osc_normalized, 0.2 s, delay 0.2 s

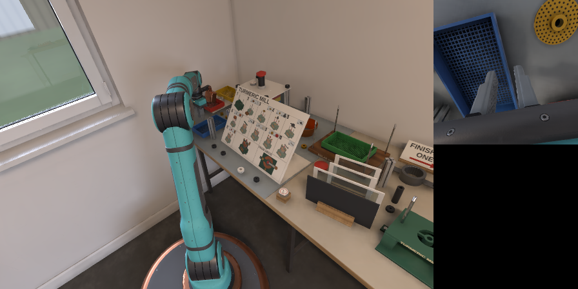R 424 626 68, 0 0 -100, -10 100 0, 24. Base. Camera -16 -495 754, 33 73 -60, 85 -51 -15

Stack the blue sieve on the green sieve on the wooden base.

[0.000, 0.000, 0.000, 0.000, 0.000, 0.000, 0.56, 0.000, 0.000, 0.000]
